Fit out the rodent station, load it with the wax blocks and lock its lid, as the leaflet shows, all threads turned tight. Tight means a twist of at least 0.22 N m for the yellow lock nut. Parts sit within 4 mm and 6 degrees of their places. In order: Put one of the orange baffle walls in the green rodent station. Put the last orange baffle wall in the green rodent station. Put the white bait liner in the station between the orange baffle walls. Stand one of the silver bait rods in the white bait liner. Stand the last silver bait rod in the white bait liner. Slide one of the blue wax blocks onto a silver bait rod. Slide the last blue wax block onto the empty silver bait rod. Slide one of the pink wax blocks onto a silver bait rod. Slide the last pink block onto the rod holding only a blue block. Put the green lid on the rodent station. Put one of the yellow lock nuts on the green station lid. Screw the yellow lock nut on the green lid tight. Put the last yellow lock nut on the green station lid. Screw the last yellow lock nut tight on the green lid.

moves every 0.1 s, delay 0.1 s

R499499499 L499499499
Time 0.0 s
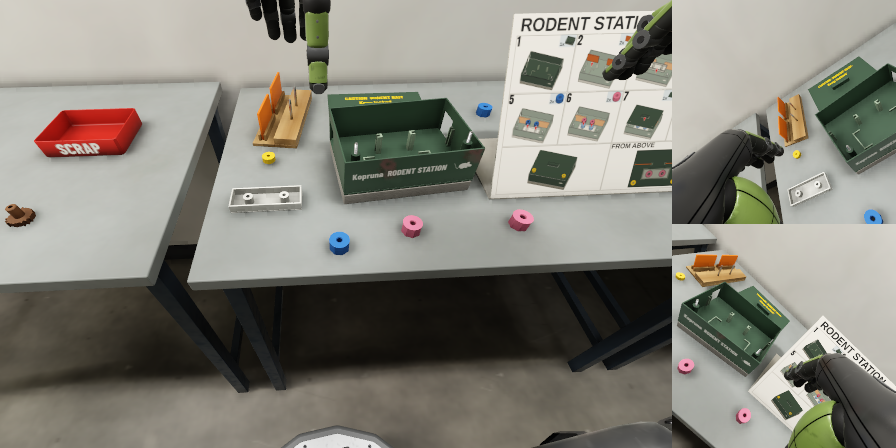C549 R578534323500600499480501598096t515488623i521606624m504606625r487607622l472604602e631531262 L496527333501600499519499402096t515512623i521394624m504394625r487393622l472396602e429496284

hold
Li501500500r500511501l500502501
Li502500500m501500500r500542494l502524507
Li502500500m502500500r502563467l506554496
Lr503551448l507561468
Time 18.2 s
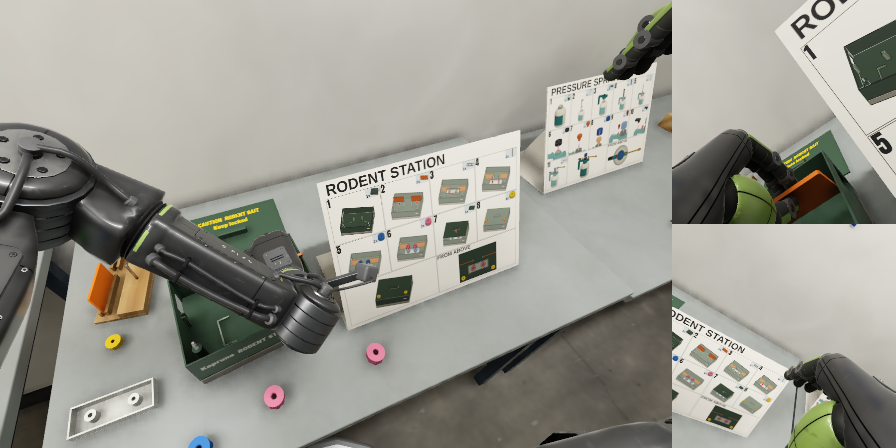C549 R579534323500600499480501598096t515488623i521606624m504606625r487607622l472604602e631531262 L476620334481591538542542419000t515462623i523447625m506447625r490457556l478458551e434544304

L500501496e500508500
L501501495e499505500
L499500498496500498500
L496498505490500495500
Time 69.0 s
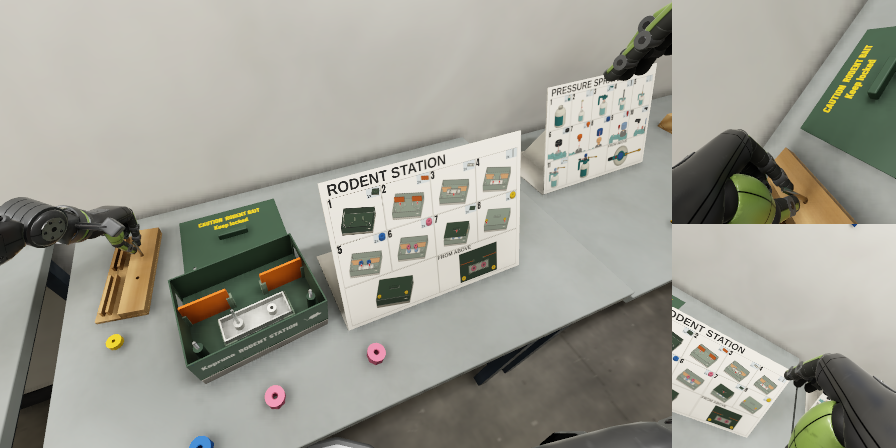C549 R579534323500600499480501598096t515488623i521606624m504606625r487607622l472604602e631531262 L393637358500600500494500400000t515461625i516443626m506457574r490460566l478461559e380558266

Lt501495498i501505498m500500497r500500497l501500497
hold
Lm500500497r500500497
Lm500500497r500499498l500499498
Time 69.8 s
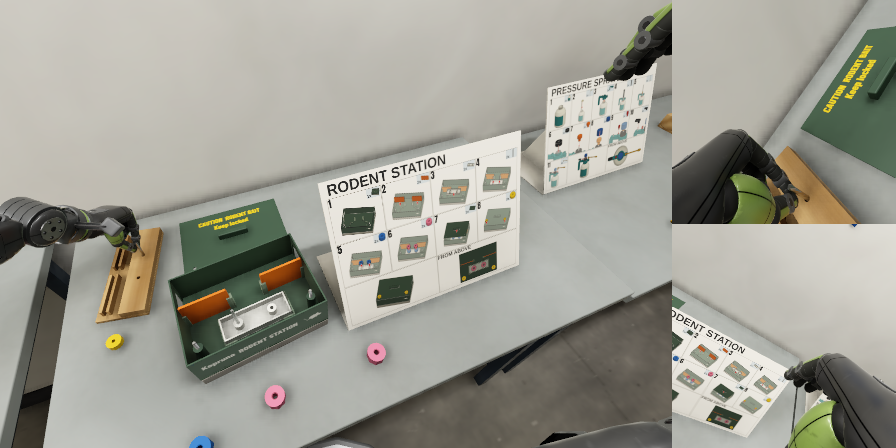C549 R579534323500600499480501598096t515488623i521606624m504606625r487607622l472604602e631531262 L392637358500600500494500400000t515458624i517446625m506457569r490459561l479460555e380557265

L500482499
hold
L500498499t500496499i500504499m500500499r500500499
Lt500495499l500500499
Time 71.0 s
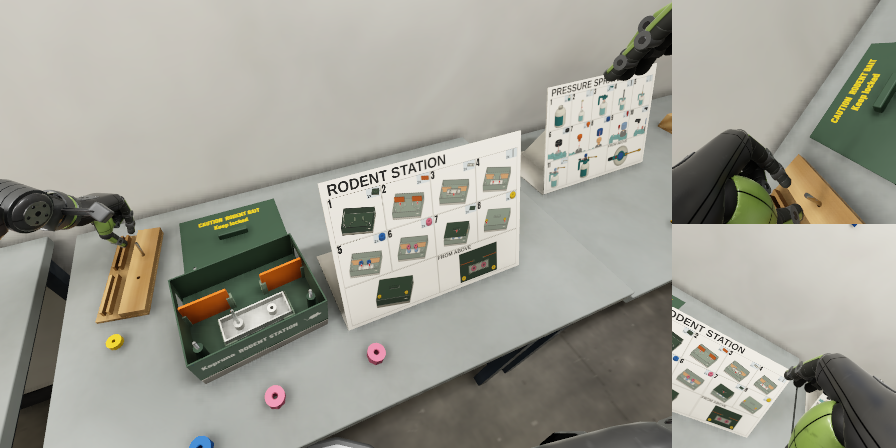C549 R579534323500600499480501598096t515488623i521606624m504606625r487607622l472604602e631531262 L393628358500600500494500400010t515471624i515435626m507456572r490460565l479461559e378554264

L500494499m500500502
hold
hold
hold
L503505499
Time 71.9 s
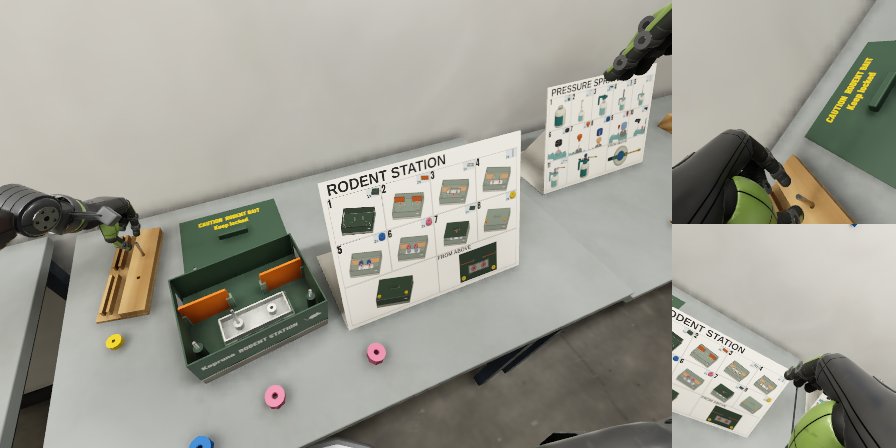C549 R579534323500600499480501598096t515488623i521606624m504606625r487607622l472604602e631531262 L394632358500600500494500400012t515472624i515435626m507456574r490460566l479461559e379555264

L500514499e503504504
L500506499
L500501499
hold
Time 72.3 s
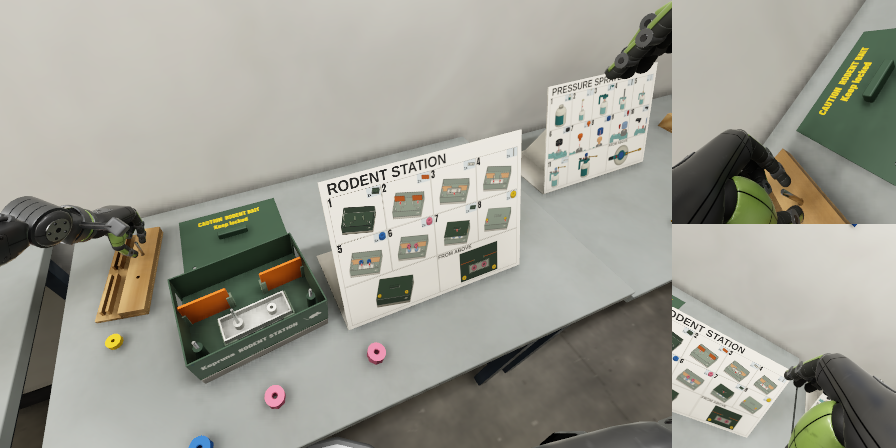C549 R579533323500600499480501598096t515488623i521606624m504606625r487607622l472604602e631531262 L395637358500600500494500400012t515472624i515435626m507456574r490460566l479461559e380557266

hold
Lt499496501i500506500
hold
Lt500495500i501507500
Lt501494500i501507500
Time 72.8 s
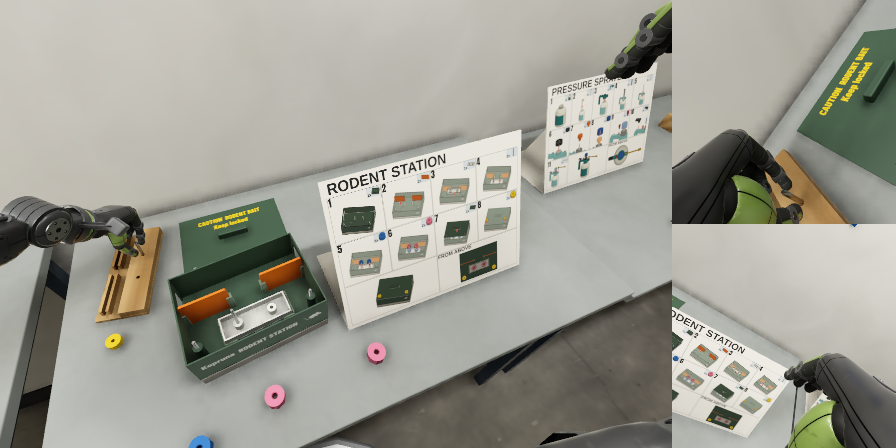C549 R579533323500600499480501598096t515488623i521606624m504606625r487607622l472604602e631531262 L395637358500600500494500400006t515469625i515440626m507456574r490460566l479461559e380557266

Lt501494500i501507500
Lt500495500i501507500
Lt500494499
Lt500495498i501506498r500500499
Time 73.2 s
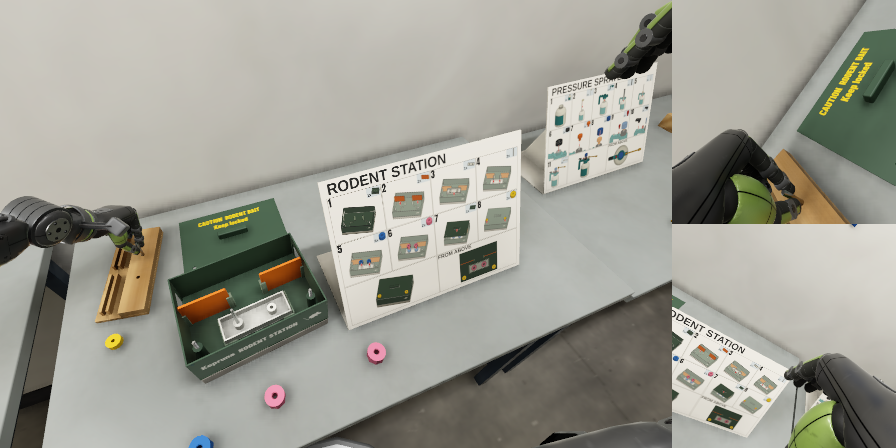C549 R579533323500600499480501598096t515488623i521606624m504606625r487607622l472604602e631531262 L395637358500600500494500400000t515464625i517446626m507456574r490460566l479461559e380557266

Lt501493497i501507497m500500497r500500497l500499498
L500497499l501500497
L500493499i500504499m500500497r500500497l501500497
L500486499m500500497r500500497l501500498
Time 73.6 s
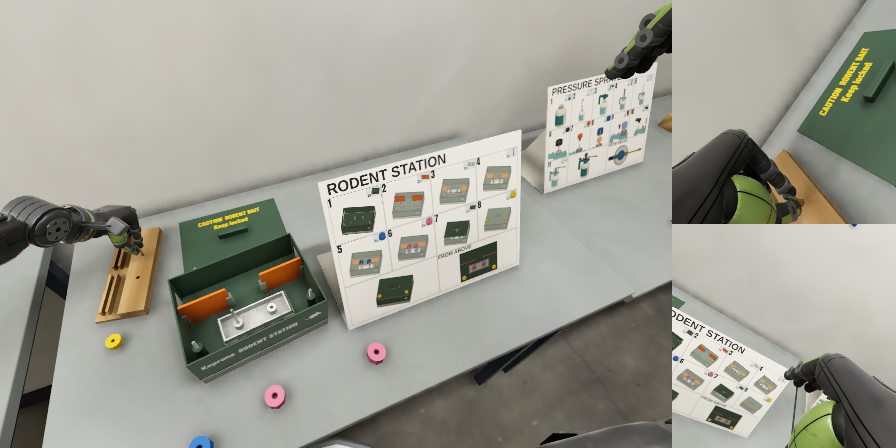C549 R579533323500600499480501598096t515488623i521606624m504606625r487607622l472604602e631531262 L395637358500600500494500400000t515466625i517449625m507456571r490460564l479461557e380557266

L500481499
L500486499m500500497r500499498l500499498
hold
L500498499
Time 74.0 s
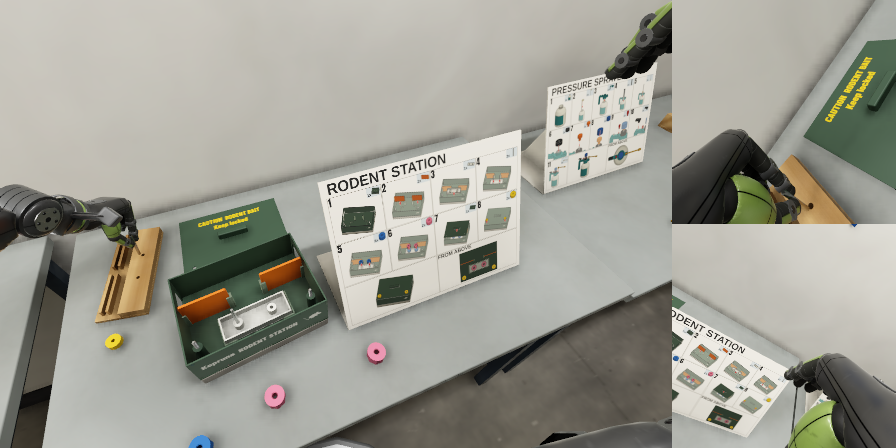C549 R579533323500600499480501598096t515488623i521606624m504606625r487607622l472604602e631531262 L394631358500600500494500400000t515464624i516448626m507456568r490460561l479460555e379555265

Li501505498m500500498r499499498
L500499499
hold
L504496497
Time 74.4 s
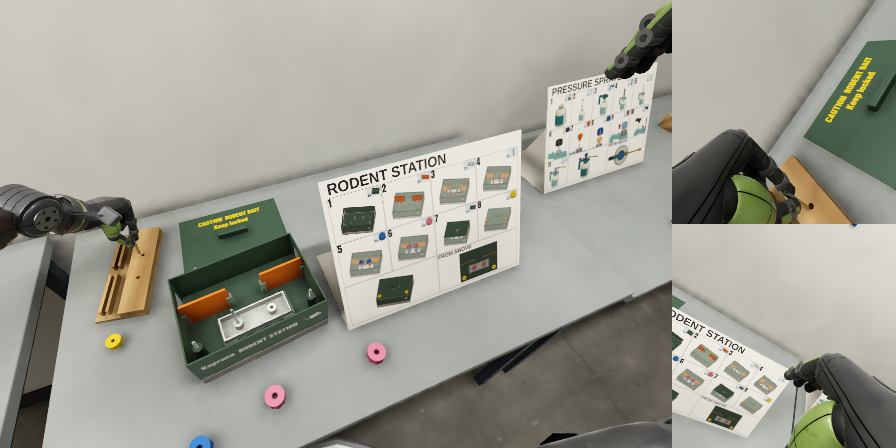C549 R579533323500600499480501598096t515488623i521606624m504606625r487607622l472604602e631531262 L394631358500600500494500400000t515464624i516447626m507456566r490459559l479460554e379555265

L512489494
L522480490500503500500
L532472485500506500500
L539466483500508500500e495484492
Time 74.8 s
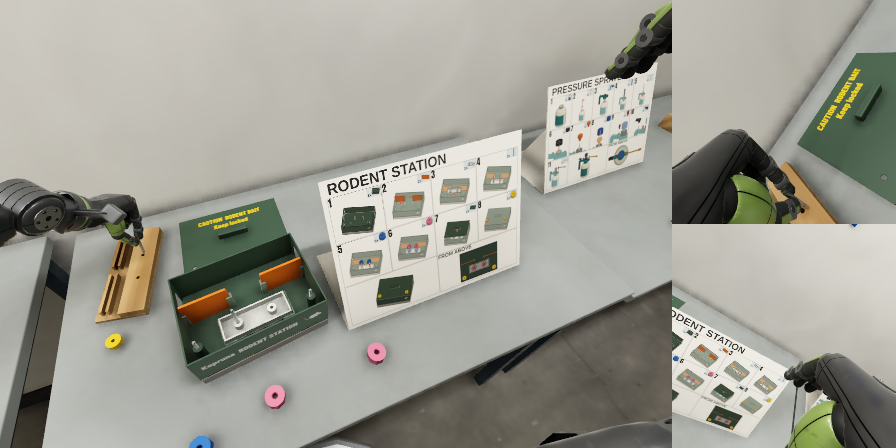C549 R579533323500600499480501598096t515488623i521606624m504606625r487607622l472604602e631531262 L401626355500600500491500400000t515463624i516447626m507456566r490459559l479460554e378553263

L542464481500510500500e496483494
L543464481500511500500e498483495
L543466480499511500500
L545469479499512500500
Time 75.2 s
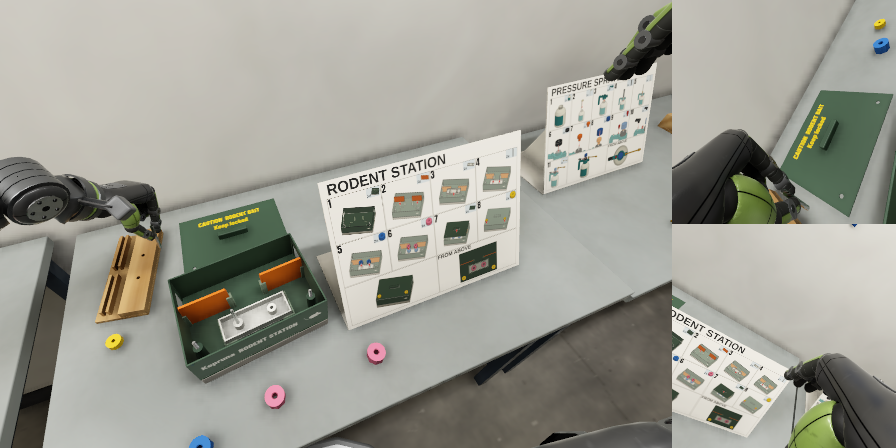C549 R579534323500600499480501598096t515488623i521606624m504606625r487607622l472604602e631531262 L419611348499600501477500403000t515463624i516447626m507456566r490459559l479460554e376546260

L547475478500512499500
L549483476500512499500
L551491475499512500500
L551499475499511500500e508497516
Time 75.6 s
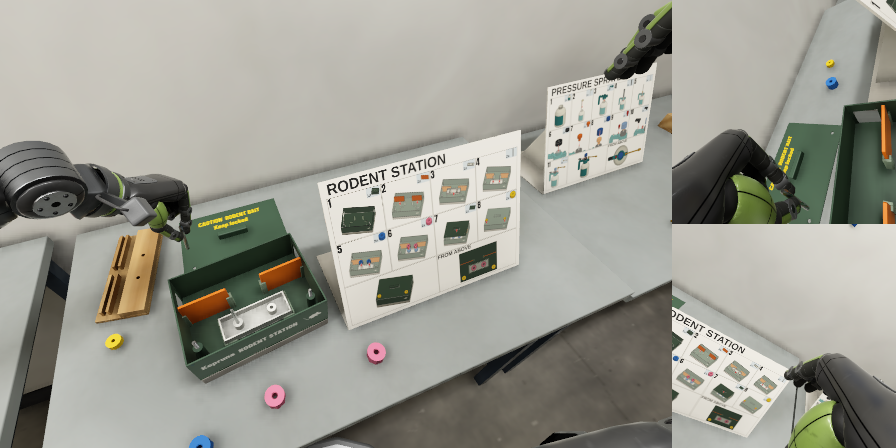C549 R579533323500600499480501598096t515488623i521606624m504606625r487607622l472604602e631531262 L440602338500600500460500408000t515463624i516447626m507456566r490459559l479460554e377542261

L551506475500510499500e512500520
L550512476500508499500e514504523
L547517476500506500500
L539516480500504500500
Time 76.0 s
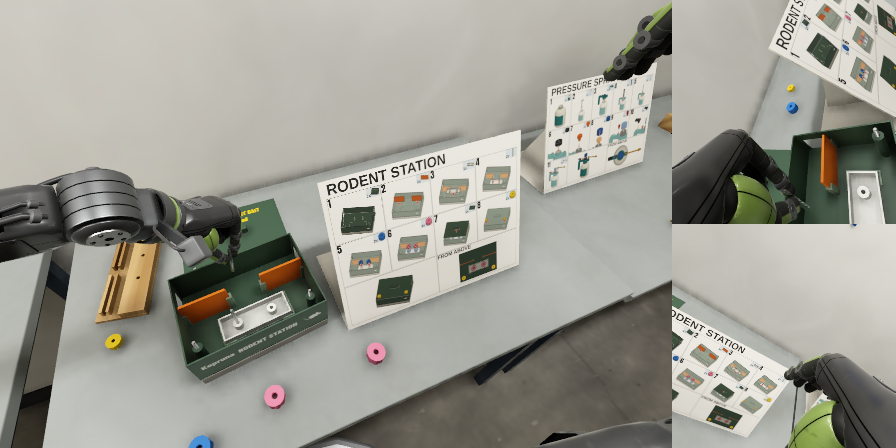C549 R579534323500600499480501598096t515488623i521606624m504606625r487607622l472604602e631531262 L461606328500600500448500415000t515463624i516447626m507456566r490459559l479460554e381543269

L527515485500502499500
L515510491
L505504495
L500500498
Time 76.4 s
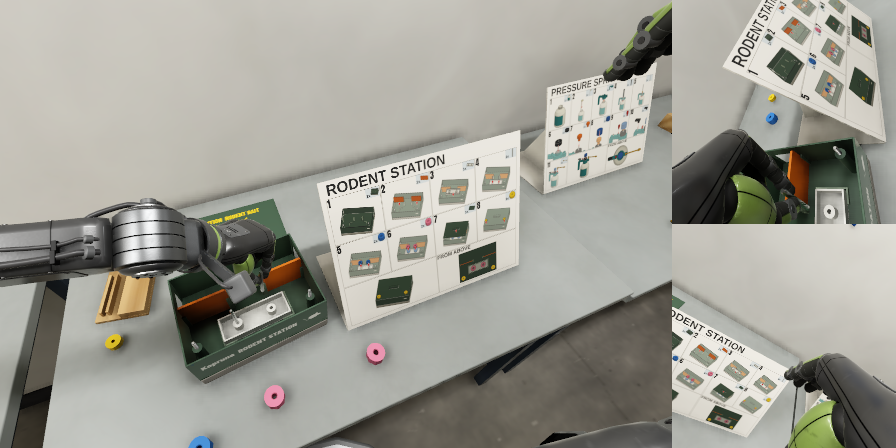C549 R579534323500600499480501598096t515488623i521606624m504606625r487607622l472604602e631531262 L472611322500600500446500416000t515463624i516447626m507456566r490459559l479460554e387548277

hold
hold
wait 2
L499499500
hold
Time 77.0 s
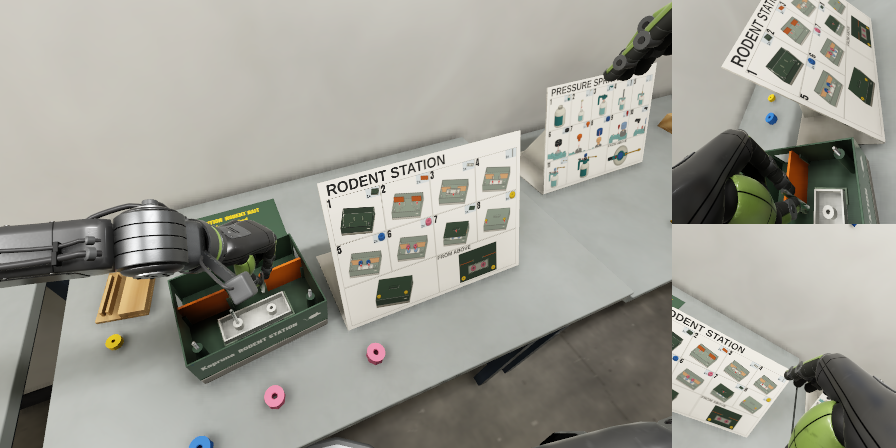C549 R579534323500600499480501598096t515488623i521606624m504606625r487607622l472604602e631531262 L472611323500600500446500416000t515463624i516447626m507456566r490459559l479460554e387548277

hold
hold
L498507499500500499500
L497515499500500496500
L497523499499500494500
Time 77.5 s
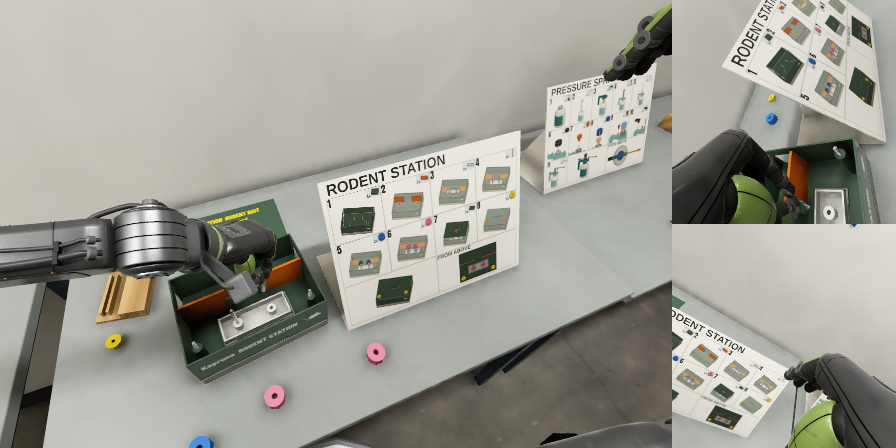C549 R579534323500600499480501598096t515488623i521606624m504606625r487607622l472604602e631531262 L472612323501600500446500416000t515463624i516447626m507456566r490459559l479460554e387549277

L496526500499500493500
L497523500499500494500
L498516499499500495500e498508496
L499508499
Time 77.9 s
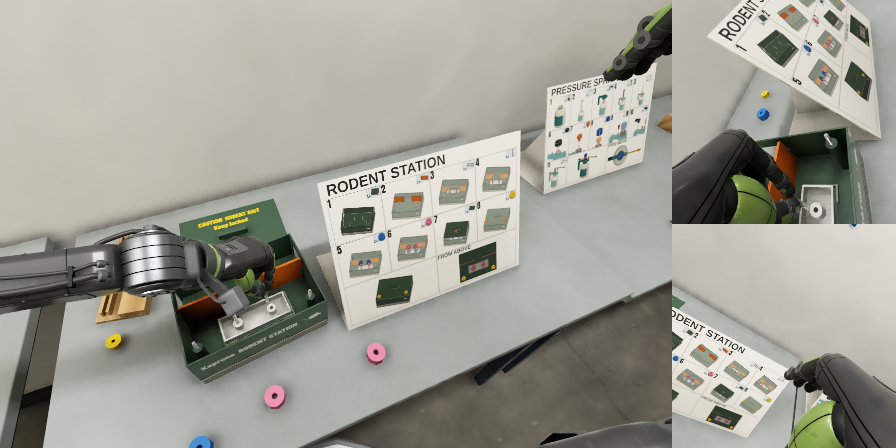C549 R579534323500600499480501598096t515488623i521606624m504606625r487607622l472604602e631531262 L471623323510600498446503416000t515463624i516447626m507456566r490459559l479460554e385557274

L499502499
hold
hold
L500505499
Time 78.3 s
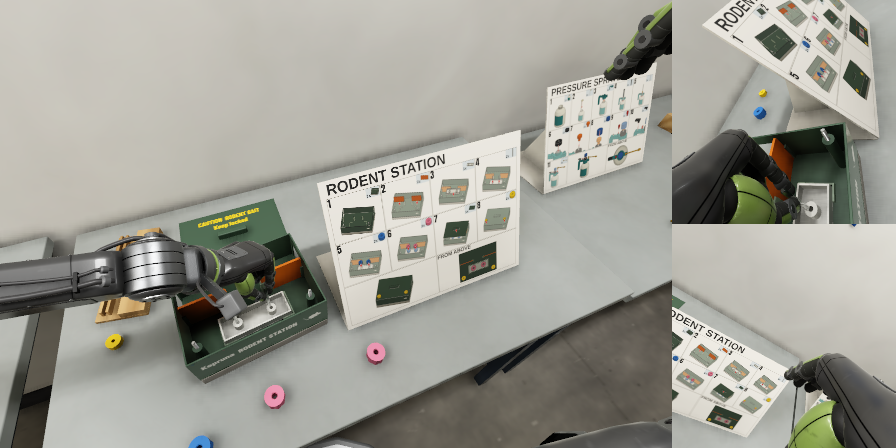C549 R579534323500600499480501598096t515488623i521606624m504606625r487607622l472604602e631531262 L471625323512599497446504416000t515463624i516447626m507456566r490459559l479460554e385557273

L500511500
L500509499
hold
hold
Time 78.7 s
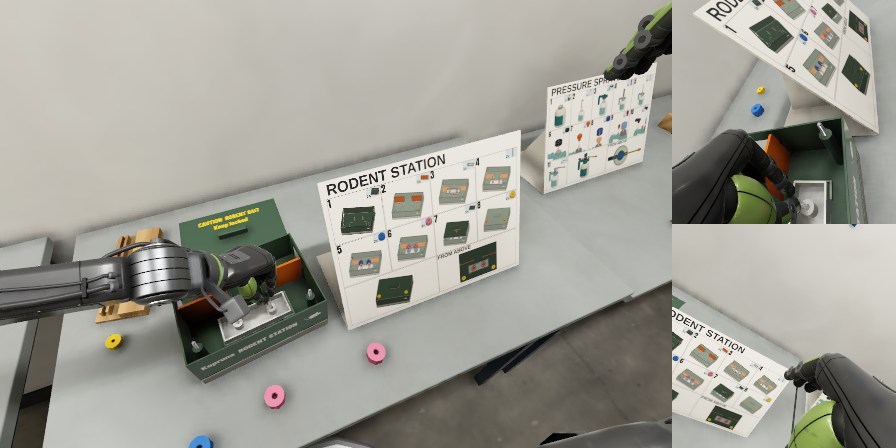C549 R579534323500600499480501598096t515488623i521606624m504606625r487607622l472604602e631531262 L471628323512599497446504416000t515463624i516447626m507456566r490459559l479460554e385559273

L499499499
hold
hold
L499502499
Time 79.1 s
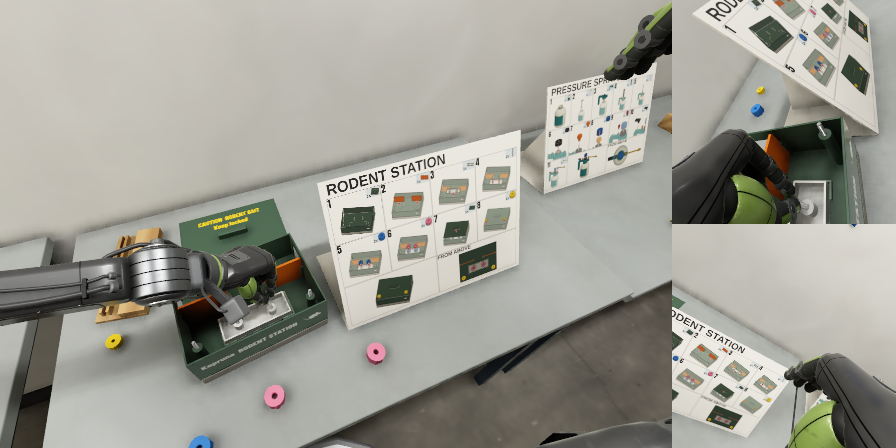C549 R579534323500600499480501598096t515488623i521606624m504606625r487607622l472604602e631531262 L471628323512599497446504416000t515463624i516447626m507456566r490459559l479460554e385559273

L500506499
L500506499
hold
L499500499
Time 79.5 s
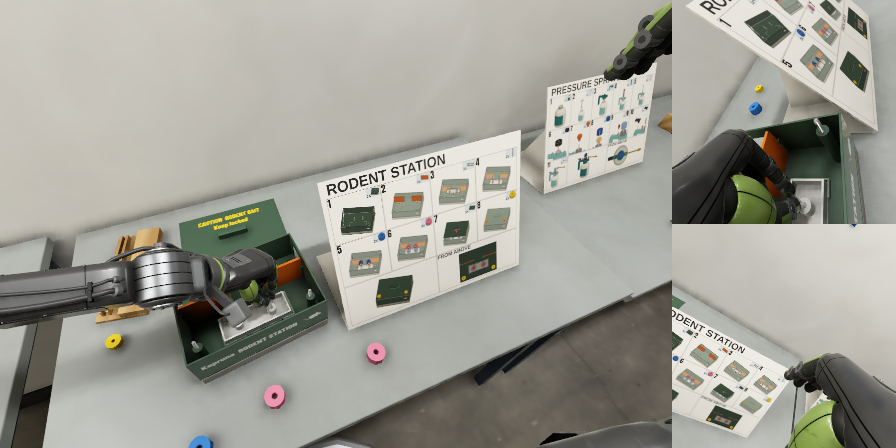C549 R579534323500600499480501598096t515488623i521606624m504606625r487607622l472604602e631531262 L471630323512599497446504416000t515463624i516447626m507456566r490459559l479460554e386561273

hold
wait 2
Ri501500500r500489501l500498501
Ri502500500m501500500r500458494l502476507
Ri502500500m502500500r502437467l506446496
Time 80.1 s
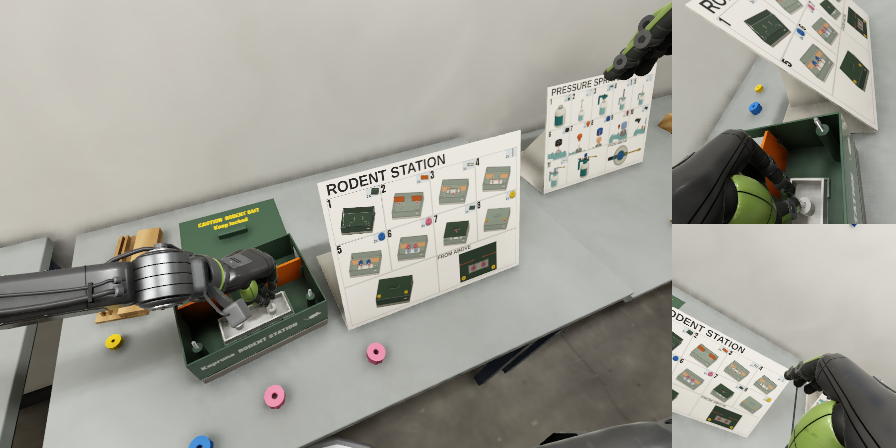C549 R579534323500600499480501598096t515488623i522605624m504606625r487599622l472602603e631531262 L471630323512599497446504416000t515463624i516447626m507456566r490459559l479460554e385561273

Rm502500500r503450448l507439468
Rr502477457l505462455
Rl501489465
Rl500500486
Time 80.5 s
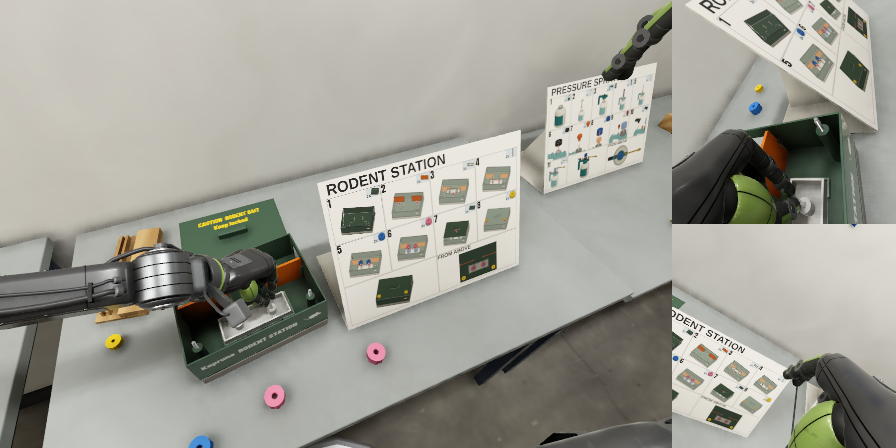C549 R579534323500600499480501598096t515488623i523606624m506606625r490540572l479538570e631531262 L471630323512599497446504416000t515463624i516447626m507456566r490459559l479460554e385561273

Rr500500498l500502495
Rr500500498l500501497 Lt501497499i501503499
Rr500500498 Lt500501500i500499500
Rr500500498l501500499 Lt500503500i500498500
Rl501500499 Lt500504500i499496500
